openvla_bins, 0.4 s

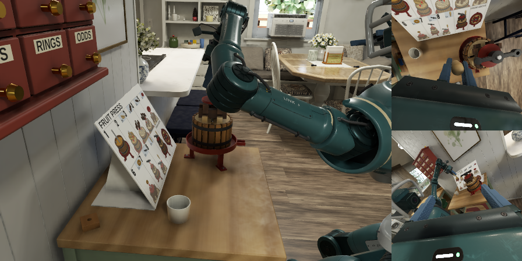R 650 -352 1112, -95 17 -26, -26 2 97, 110. L 42 -146 898, -29 81 51, 49 -33 81, 23. Base. Camera 550, 2 -92 -40

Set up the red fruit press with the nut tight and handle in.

128 128 128 128 128 128 255 151 87 185 128 140 134 0 128 128 128
